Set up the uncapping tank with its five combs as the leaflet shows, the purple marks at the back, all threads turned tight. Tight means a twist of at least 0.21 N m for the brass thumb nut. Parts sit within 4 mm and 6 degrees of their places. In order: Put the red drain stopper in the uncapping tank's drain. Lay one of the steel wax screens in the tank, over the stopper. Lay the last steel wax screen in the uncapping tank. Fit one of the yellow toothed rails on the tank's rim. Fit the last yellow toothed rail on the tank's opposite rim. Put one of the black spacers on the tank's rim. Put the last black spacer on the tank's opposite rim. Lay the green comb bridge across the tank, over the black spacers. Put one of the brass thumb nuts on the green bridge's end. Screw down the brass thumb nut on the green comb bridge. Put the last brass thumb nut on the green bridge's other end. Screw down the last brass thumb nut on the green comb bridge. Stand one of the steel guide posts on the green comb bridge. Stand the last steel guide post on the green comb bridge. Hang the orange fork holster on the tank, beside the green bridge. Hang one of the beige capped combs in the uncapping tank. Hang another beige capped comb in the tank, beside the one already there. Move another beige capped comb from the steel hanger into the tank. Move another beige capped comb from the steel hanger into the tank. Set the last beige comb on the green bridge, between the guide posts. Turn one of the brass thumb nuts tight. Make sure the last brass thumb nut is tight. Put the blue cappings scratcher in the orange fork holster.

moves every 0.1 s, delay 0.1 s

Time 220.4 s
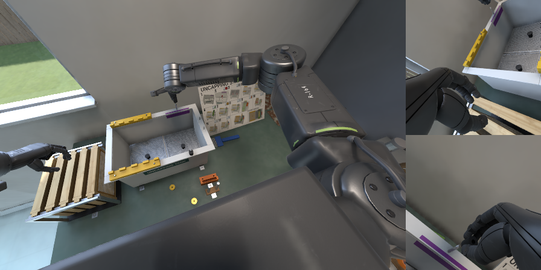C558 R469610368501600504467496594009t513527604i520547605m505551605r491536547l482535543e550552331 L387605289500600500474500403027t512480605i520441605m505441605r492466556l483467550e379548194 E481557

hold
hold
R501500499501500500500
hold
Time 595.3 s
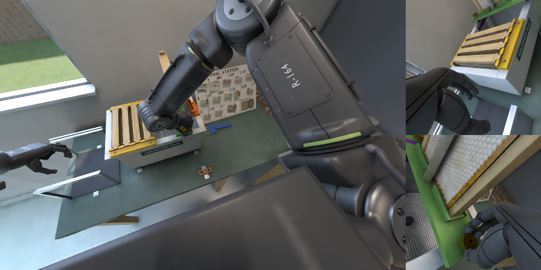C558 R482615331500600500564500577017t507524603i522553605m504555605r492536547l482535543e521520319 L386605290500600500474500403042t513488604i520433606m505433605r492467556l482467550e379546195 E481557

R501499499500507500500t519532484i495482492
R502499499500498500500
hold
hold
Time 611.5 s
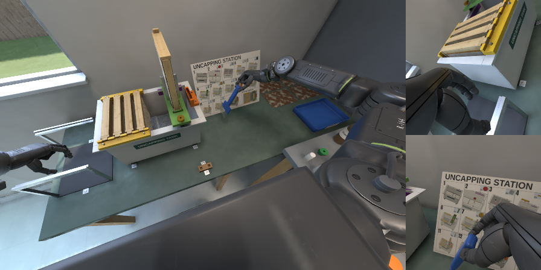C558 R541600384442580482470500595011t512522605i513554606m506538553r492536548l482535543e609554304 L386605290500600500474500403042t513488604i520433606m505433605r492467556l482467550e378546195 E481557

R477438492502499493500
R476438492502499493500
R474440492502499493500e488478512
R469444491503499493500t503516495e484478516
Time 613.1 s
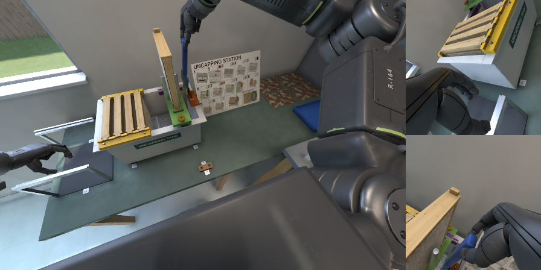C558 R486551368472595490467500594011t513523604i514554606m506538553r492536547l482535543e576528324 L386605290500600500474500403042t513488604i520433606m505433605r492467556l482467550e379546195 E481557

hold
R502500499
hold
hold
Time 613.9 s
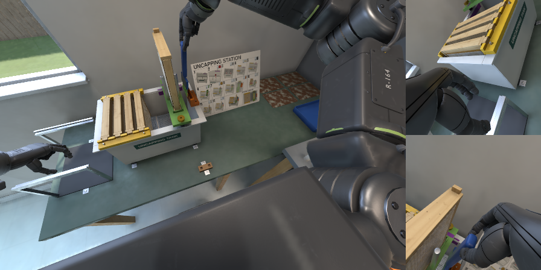C558 R486552368472595490467500594011t513523604i514554606m506538553r492536547l482535543e576529324 L386605290500600500474500403042t513488604i520433606m505433605r492467556l482467550e378546195 E481557

hold
hold
R501500499501500497500
R501501498502499495500
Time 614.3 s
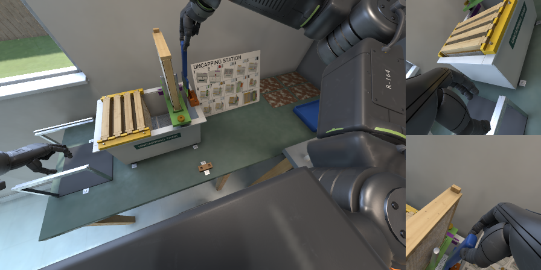C558 R486552368472595490467500594011t513523604i514554606m506538553r492536547l482535543e576529324 L386605290500600500474500403042t513488604i520433606m505433605r492467556l482467550e378546195 E481557

R500502498503499494500
R500501498503499495500e495492499
R501500498502500497500
Rt503515496
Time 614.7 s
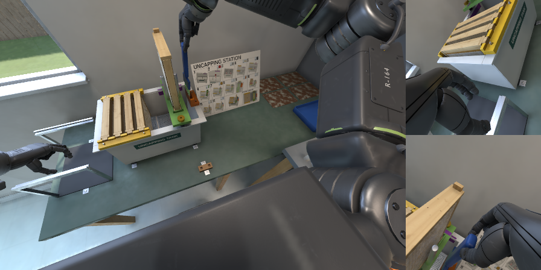C558 R486552368479597493466499594011t513523604i514554606m506538553r492536547l482535543e574526324 L386605290500600500474500403042t513488604i520433606m505433605r492467556l482467550e379546195 E481557

hold
hold
hold
R502499497502500500500
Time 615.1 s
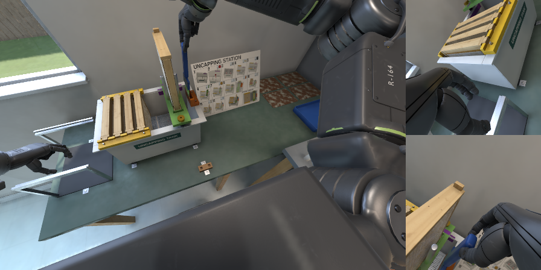C558 R486552368479598493466499594011t514522605i514554606m506538553r492536547l482535543e574526324 L386605290500600500474500403042t513488604i520433606m505433605r492467556l482467550e378546195 E481557

R502498495504501500500
R503498493506501500500
R504499493506500501500
R503501495
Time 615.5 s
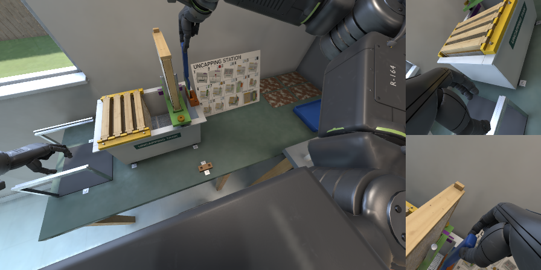C558 R487552366479598499467494594011t514522605i514554606m506538553r492536547l482535543e576526323 L386605290500600500474500403042t513488604i520433606m505433605r492467556l482467550e379546195 E481557

R502503497
R502504499
R501503499
R502502497
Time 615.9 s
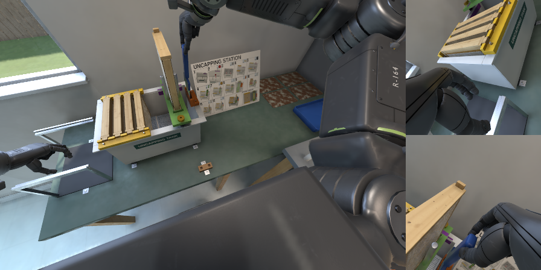C558 R487553366478598501466492594011t514522605i514554606m506538553r492536547l482535543e577526323 L386605290500600500474500403042t513488604i520433606m505433605r492467556l482467550e378546195 E481557

R503502495
R503504496t500516496
R501499501
hold
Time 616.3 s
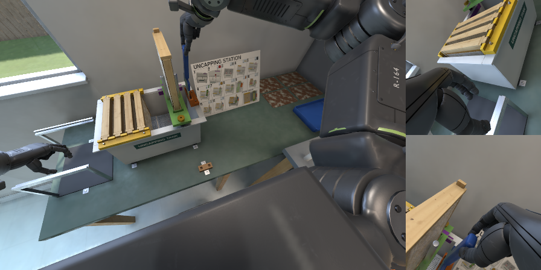C557 R488553365478598501467492594011t515523605i514554606m506538553r492536547l482535543e578527323 L386605290500600500474500403042t513488604i520433606m505433605r492467556l482467550e378546195 E481557

hold
hold
hold
hold
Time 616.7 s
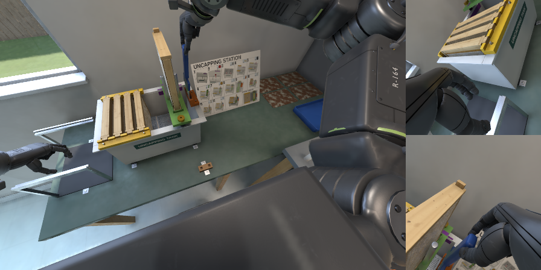C558 R487553366478598500466492594011t514523605i514554606m506538553r492536547l482535543e577527323 L386605290500600500474500403042t513488604i520433606m505433605r492467556l482467550e379546195 E481557

R500498501498500500500
R499497504497500499500
R498495505496501498500
R499495505496501498500e490492501
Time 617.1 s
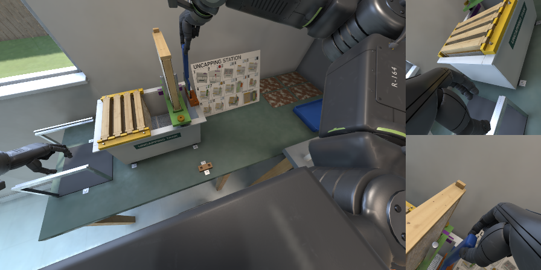C558 R487553367479598498466495594011t514523605i514554606m506538553r492536547l482535543e575526324 L386605290500600500474500403042t513488604i520433606m505433605r492467556l482467550e378546195 E481557

R499495502497500499500e493492500
hold
hold
hold
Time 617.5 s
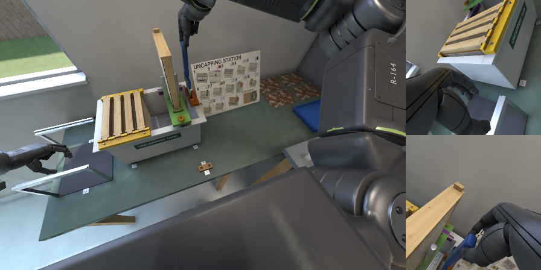C558 R486552367481598495467499594011t514523605i514554606m506538553r492536547l482535543e574524323 L386605290500600500474500403042t513488604i520433606m505433605r492467556l482467550e379546195 E481557

hold
R503500498503500500500
R504501495505500500500
R504501493506499501500
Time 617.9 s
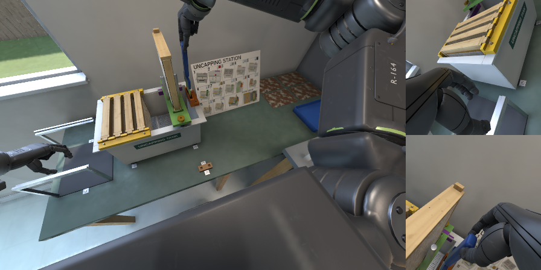C558 R487552367481598496467497594011t514523605i514554606m506538553r492536547l482535543e575524323 L386605290500600500474500403042t513488604i520433606m505433605r492467556l482467550e379546195 E481557

R504501493505499502500
R503502495
R502503497502500501500
R502503499
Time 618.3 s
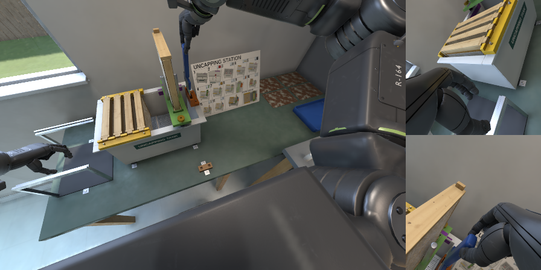C558 R487553366479598502466491594011t514523605i514554606m506538553r492536547l482535543e577525323 L386605290500600500474500403042t513488604i520433606m505433605r492467556l482467550e378546195 E481557

R501503499
R502502497
R503501495
R503502496
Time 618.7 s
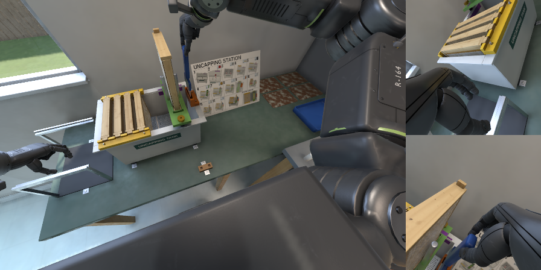C558 R487554365479598502466490594011t514523605i514554606m506538553r492536547l482535543e578526322 L386605290500600500474500403042t513488604i520433606m505433605r492467556l482467550e378546195 E481557

R502504498
R501506499
R500506500
R500506500
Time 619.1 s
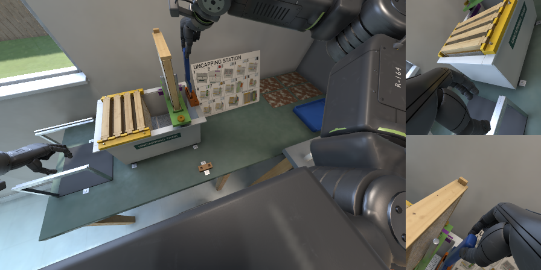C558 R488556365479598502466490594011t514523605i514554606m506538553r492536547l482535543e578527323 L386605290500600500474500403042t513488604i520433606m505433605r492467556l482467550e378546195 E481557

R501506500
R501506500
R502504500
hold
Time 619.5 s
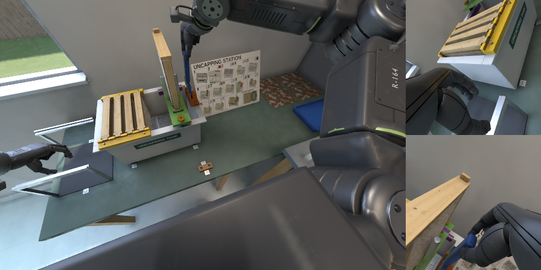C558 R488558365479598502466491594011t514523605i514554606m506538553r492536547l482535543e578528323 L386605290500600500474500403042t513488604i520433606m505433605r492467556l482467550e378546195 E481557

hold
hold
hold
R500500501499501499500
R499501502499501498500
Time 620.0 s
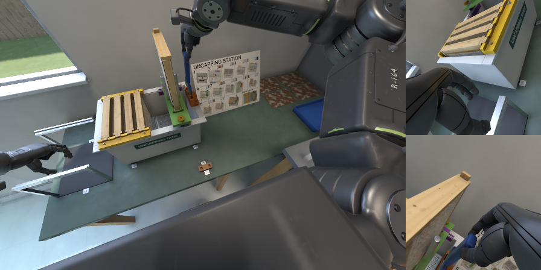C558 R488558365479598502466491594011t514523605i514554606m506538553r492536547l482535543e578528323 L386605290500600500474500403042t513488604i520433606m505433605r492467556l482467550e378546195 E481557

R499502502
R500503500
R501503500
R502503499
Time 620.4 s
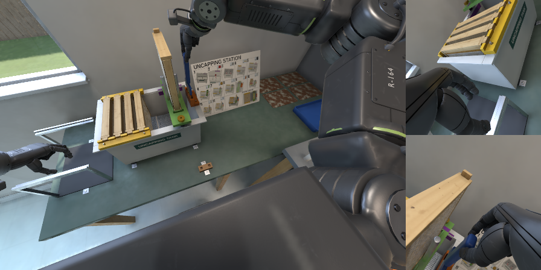C558 R487560366481598502467492594011t514523605i514554606m506538553r492536547l482535543e577528323 L386605290500600500474500403042t513488604i520433606m505433605r492467556l482467550e379546195 E481557

R503502497
R503501495499500500500
R503500495498500499500
R502499496498500499500
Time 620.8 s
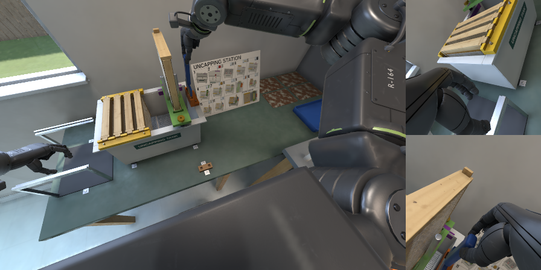C558 R488560365481598500467493594011t514523605i514554606m506538553r492536547l482535543e577528323 L386605290500600500474500403042t513488604i520433606m505433605r492467556l482467550e378546195 E481557

R501500500497500499500
R499501503497500499500
R499502505496500499500
R499502506496500499500
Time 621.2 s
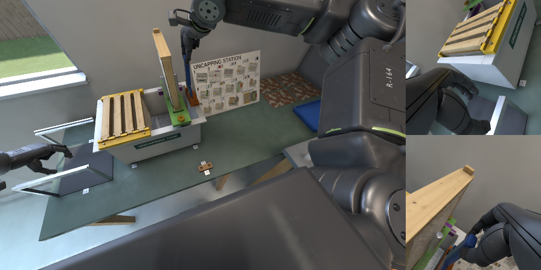C558 R487561366483598497467497594011t513523605i514554606m506538553r492536547l482535543e576528324 L386605290500600500474500403042t513488604i520433606m505433605r492467556l482467550e378546195 E481557

R499502505496500499500
R499502505497500499500e492498502
R499502505497500499500e492498502
R499503504497500499500e493499502
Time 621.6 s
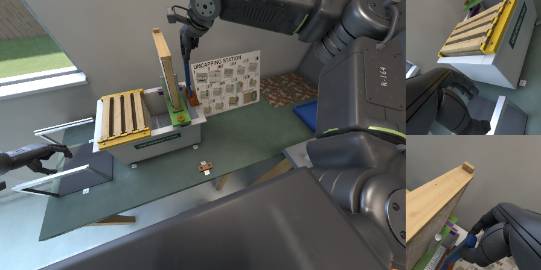C558 R487562368484598492467502594011t513523605i514554606m506538553r492536547l482535543e574528325 L386605290500600500474500403042t513488604i520433606m505433605r492467556l482467550e378546195 E481557

R500504503
R501505502
R501505501
R502505499501500500500
